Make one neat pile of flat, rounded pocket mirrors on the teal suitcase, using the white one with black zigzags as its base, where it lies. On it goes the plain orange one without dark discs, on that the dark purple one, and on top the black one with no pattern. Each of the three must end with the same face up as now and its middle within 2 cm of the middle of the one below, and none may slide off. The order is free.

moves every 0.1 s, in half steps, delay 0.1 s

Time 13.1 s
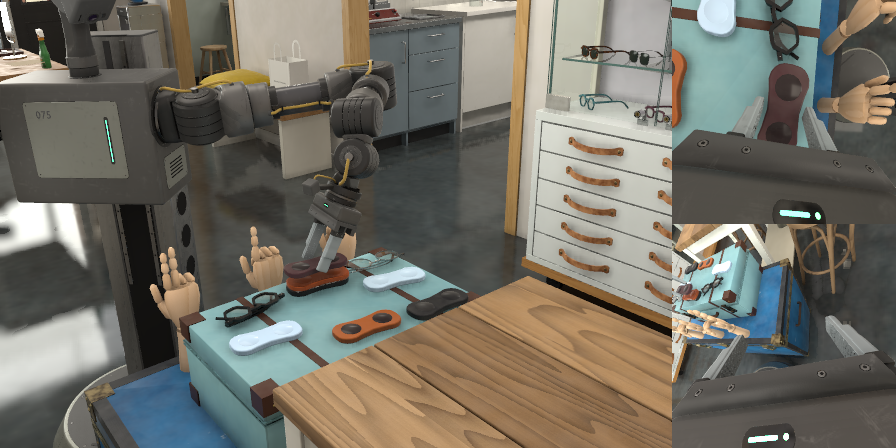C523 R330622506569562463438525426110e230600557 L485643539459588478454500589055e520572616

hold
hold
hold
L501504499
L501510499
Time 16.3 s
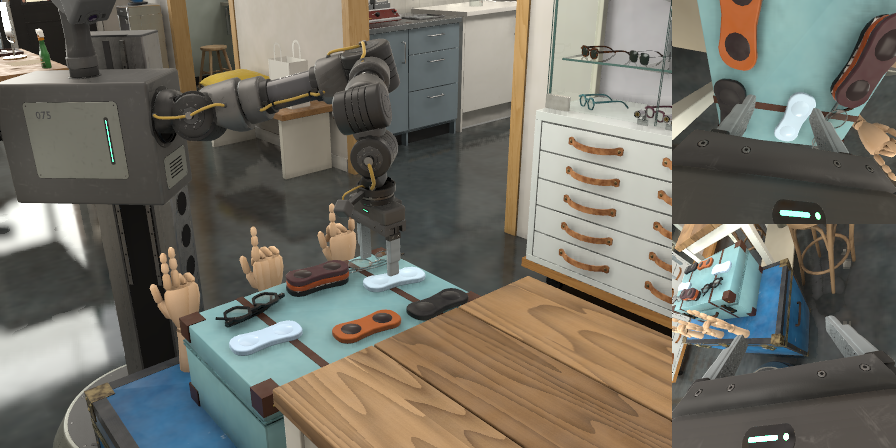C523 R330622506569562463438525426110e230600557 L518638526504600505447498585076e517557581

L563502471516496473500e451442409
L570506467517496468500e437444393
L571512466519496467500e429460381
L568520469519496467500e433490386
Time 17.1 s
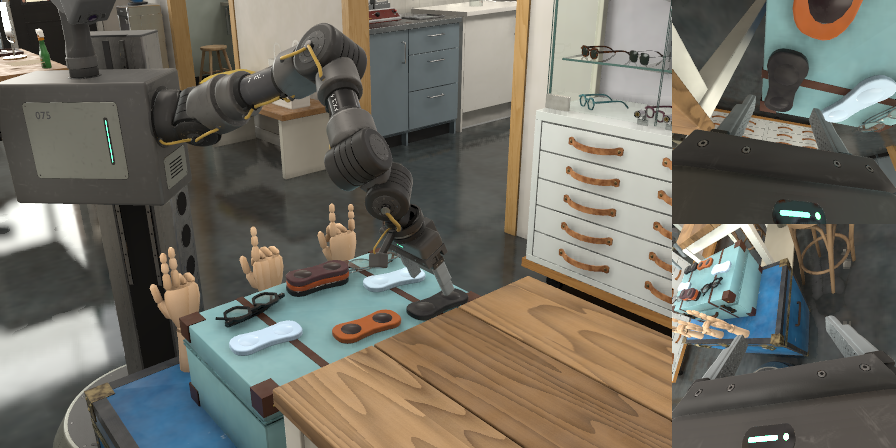C523 R330623506569562463438525426110e230600557 L540643515537589527443499582076e497547545

L501500501500500497500
hold
hold
L504508504
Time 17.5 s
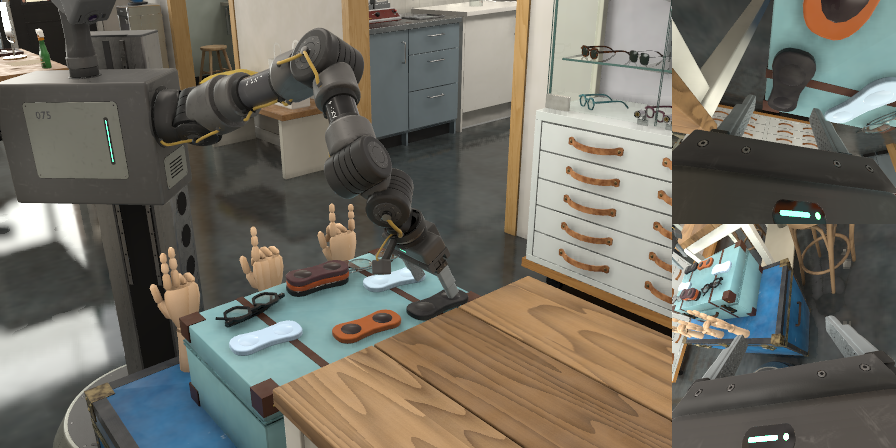C523 R330622506569562463438525426110e230600557 L541643514539588528442500582076e496548543

L505516506
L509530510
L511536509
L512536511
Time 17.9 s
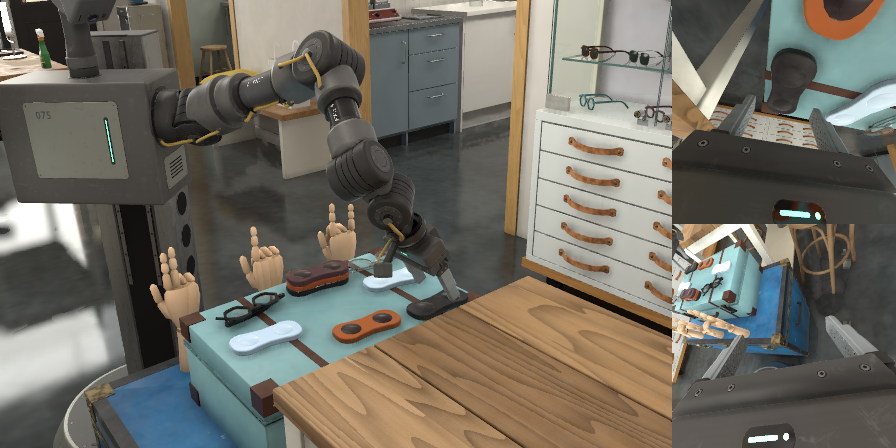C523 R330622506569562463438525426110e230600557 L542646515539588527442500582076e497550544

L508530506
L504522504
L503514503
hold
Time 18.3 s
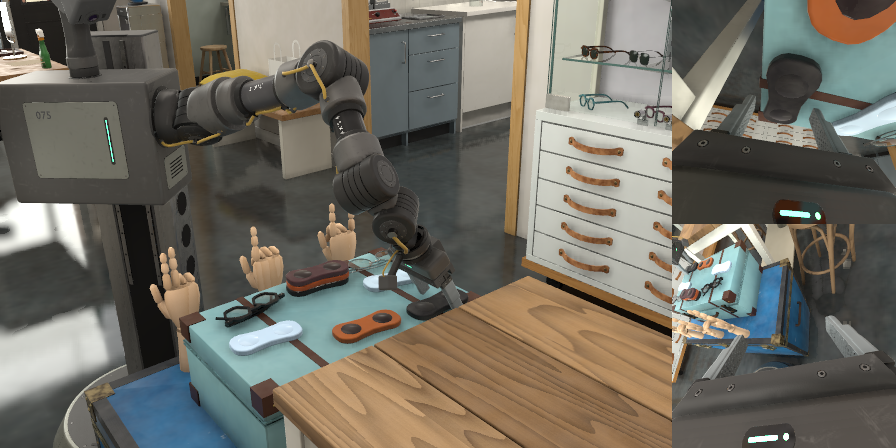C523 R330622506569562463438525426110e230600557 L544652517539588528442500582076e499554543

hold
hold
L500498500500500500460
L500500500500500500460
L500500500500500500460
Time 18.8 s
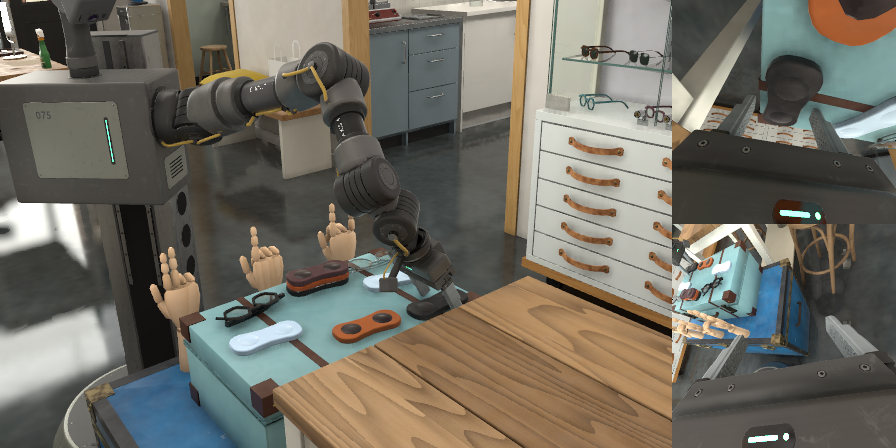C523 R330622506569562463438525426110e230600557 L544653517539588528442500582076e499554543

L499500499500500500466
hold
hold
hold
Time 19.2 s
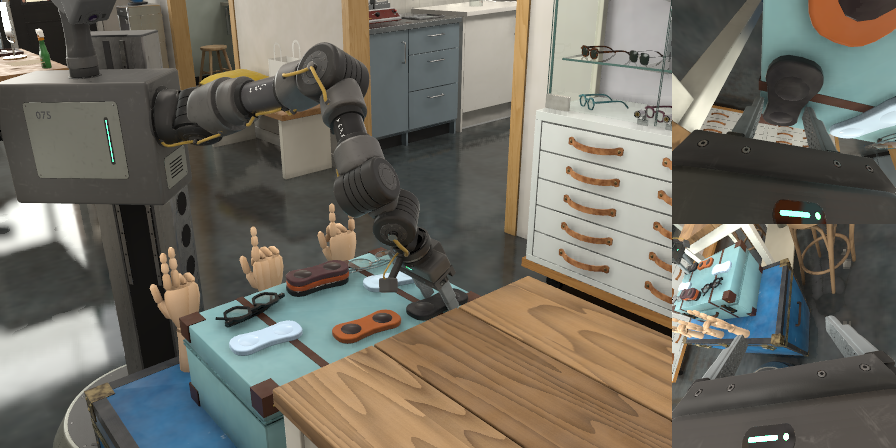C523 R330622506569562463438525426110e230600557 L544653517539588528442500582055e499554543

hold
L501488501
L500474503
L493448504
L484428509500502500500
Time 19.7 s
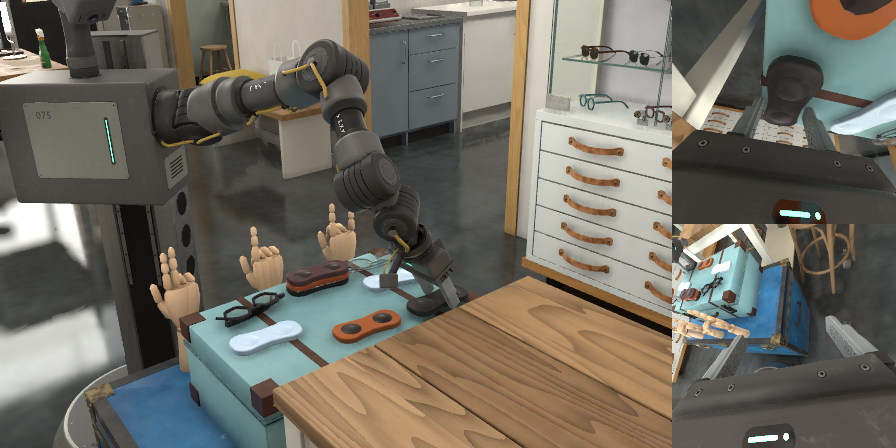C523 R330622506569562463438525426110e230600557 L544650517539588527442500582055e499553544

L456424520500504500500
L430436533500506500500
L407462543500506500500e492436542
L397482549501506501500
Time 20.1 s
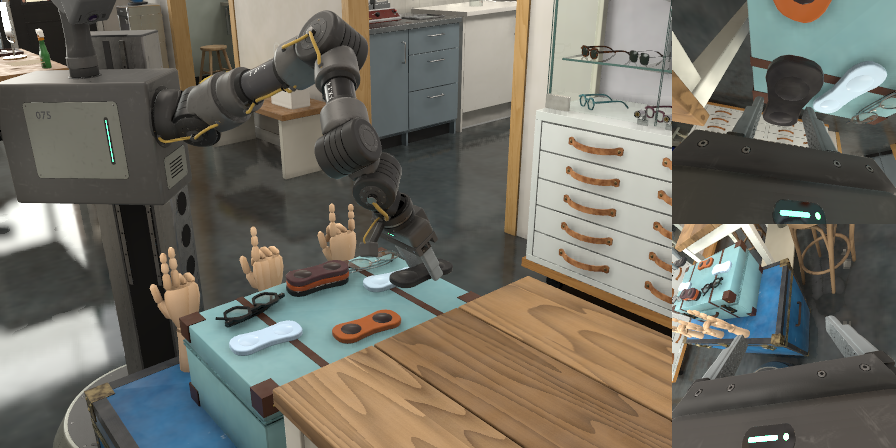C523 R330622506569562463438525426110e230601557 L535638521540588525445501584055e499542551

L392496550503506500500e479452516
L391500549501508501500e473454506
L388502552501508501500
L389502553501506501500
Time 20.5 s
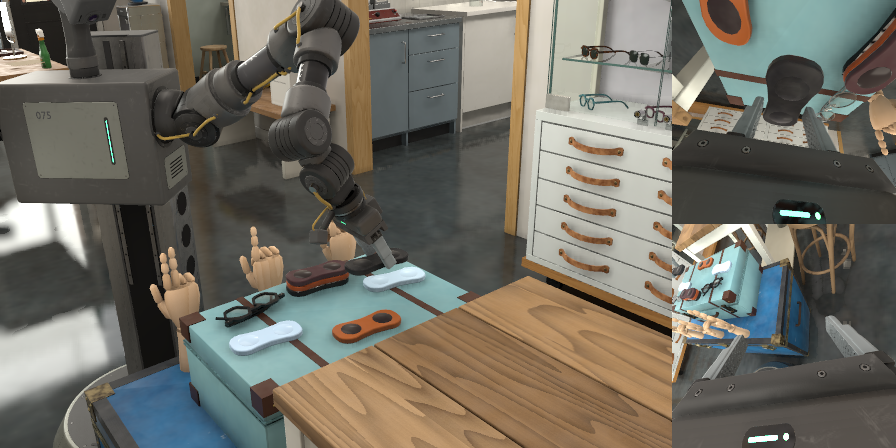C523 R330622506569562463438525426110e230600557 L515636530542588523449501586055e495532555

L395506551501506501500
L404510545501506501500e484498479
L420518536501506501500
L439524528
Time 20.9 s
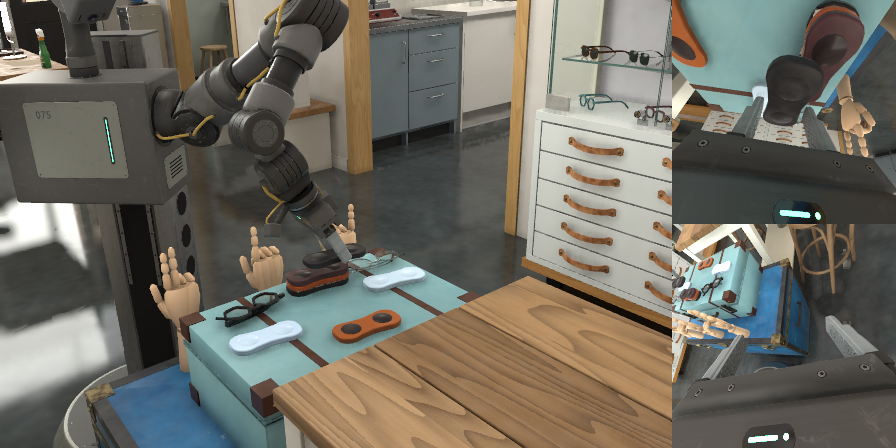C523 R330622506569562463438525426110e230600557 L496637539543588522453501588055e491528553

L461526519
L478522509
L490514504
L497506503
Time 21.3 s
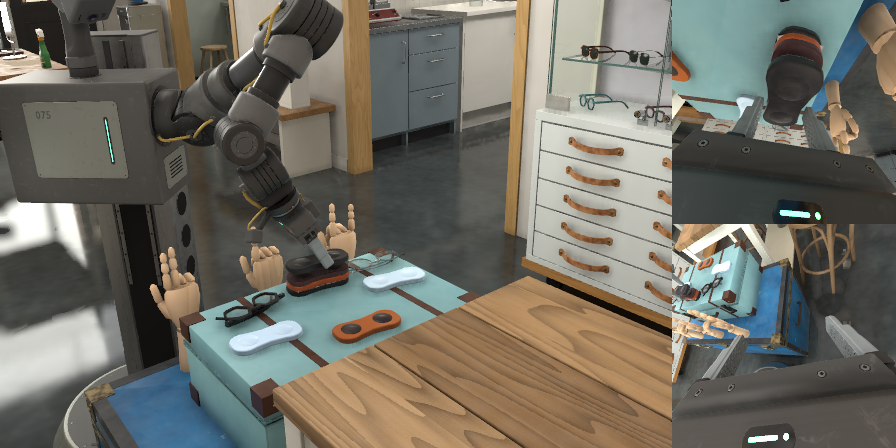C523 R330622506569562463438525426110e230600557 L489642542543588522454500589055e489530547

hold
hold
L499504499
L500510497
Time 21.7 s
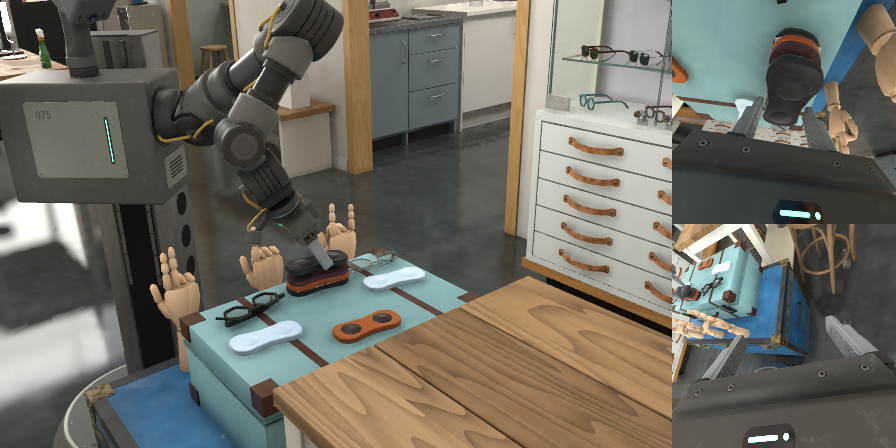C523 R330622506569562463438525426110e230600557 L489642542542588522454500589055e489531547

L500514497500502500500
L500514497
L500510500
L500506500500500500521
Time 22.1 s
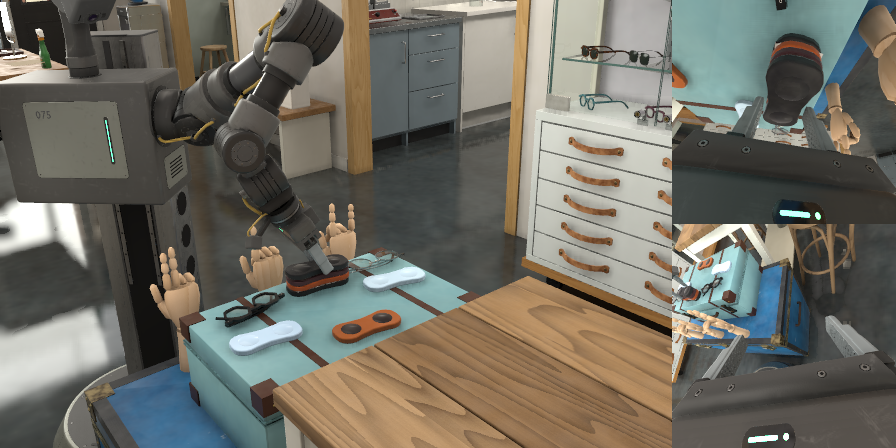C523 R330622506569562463438525426110e230600557 L489644542543588521455500589055e488533545

hold
hold
hold
hold
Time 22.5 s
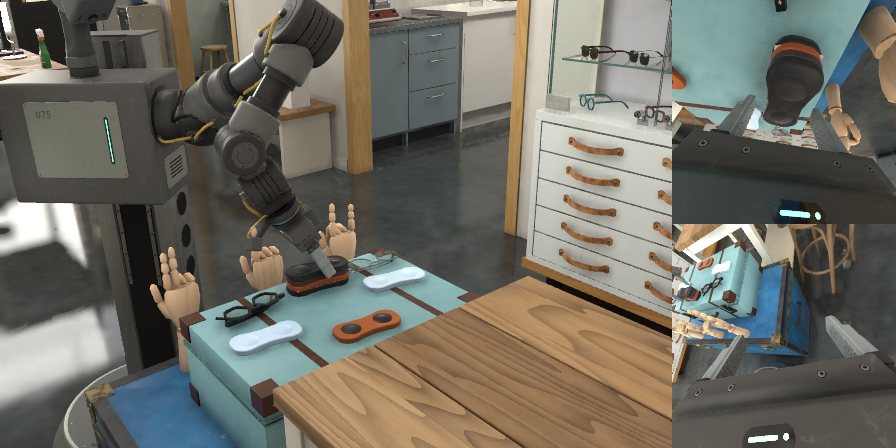C523 R330622506569562463438525426110e230600557 L489645542543588521455500589076e489533544

hold
L499488501
L499474501500500500534
L494446500
L486422499
L475400499
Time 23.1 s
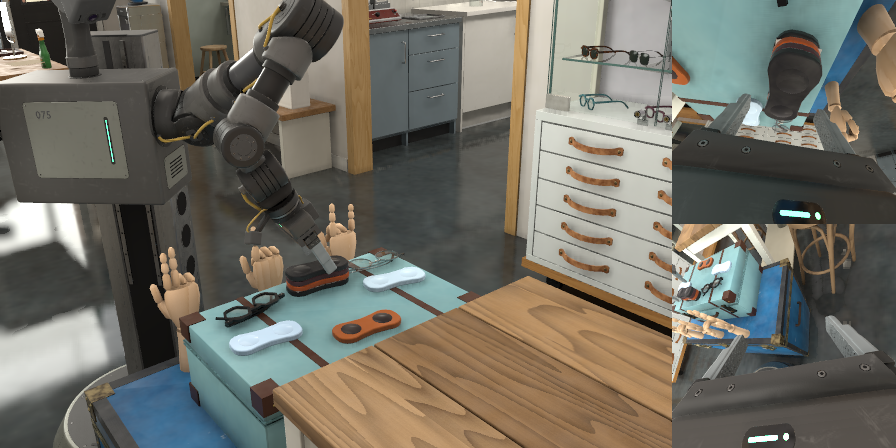C523 R330622506569562463438525426110e230600557 L489641542542588521455500589096e488530547

L466394498
L462402496
L466418498e469448541
L476442497e486474529
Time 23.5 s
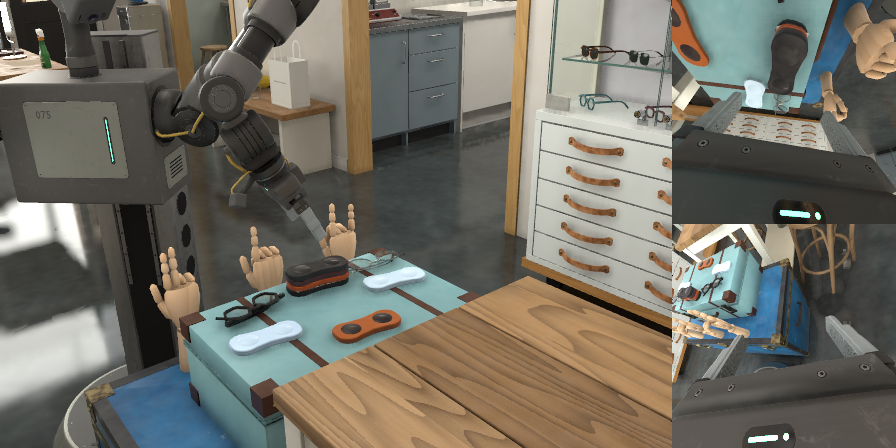C523 R330622506569562463438525426110e230600557 L483622541543588521455500589110e482515558

L486464499e500492518
L494484500
L497494500
hold
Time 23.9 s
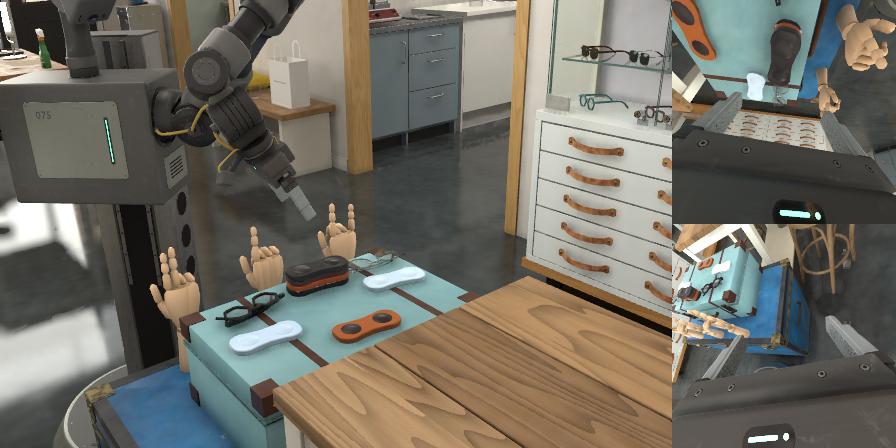C523 R330622506569562463438525426110e230600557 L480613541543588521455500589110e480512562

hold
hold
hold
hold
